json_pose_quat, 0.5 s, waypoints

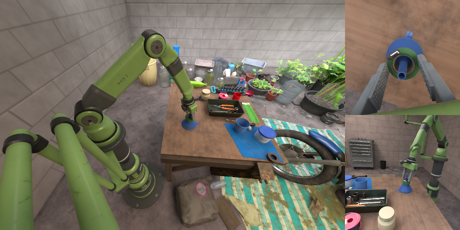R 476 -93 94, 24 -5 -97, -18 -98 0, 55. Camera 50 -419 666, 43 52 -74, 77 -64 0
{"arm": {"position": [0.476, -0.093, 0.094], "rotation": [0.012, 0.989, -0.088, 0.120], "gripper": 0.055}}

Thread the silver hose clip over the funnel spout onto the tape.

{"arm": {"position": [0.464, -0.091, 0.173], "rotation": [0.010, 0.989, -0.083, 0.123], "gripper": 0.104}}
